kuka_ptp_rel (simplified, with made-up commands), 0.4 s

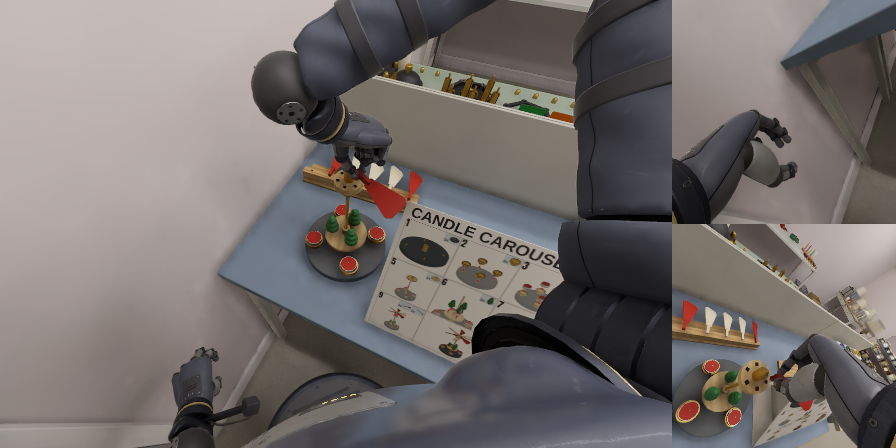R joints 128 23 -128 116 100 -97 151, 444 -197 1059, -7 -8 -99, 26 -96 6, 0, tips 15 37 124, 16 55 125, 6 45 63, -10 42 56, -22 42 51. L joints -36 22 -21 114 -44 -36 64, 310 200 687, 26 2 -97, -96 -8 -26, 30, tips 15 -24 124, 23 -69 125, 7 -69 125, -10 -40 66, -21 -39 60. Torso joints 720. Base. Head -21 55. Camera 118 -26 1420, 53 -21 -82, -36 -93 0

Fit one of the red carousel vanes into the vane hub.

R: PTP_REL {A1 -0.27, A2 -0.14, A3 -0.12, A4 -0.11, A5 -0.27, A6 0.11, A7 0.21}
L: PTP_REL {A1 0.09, A2 0.03, A3 -0.05, A4 0.02, A5 0.14, A6 -0.10, A7 -0.09}
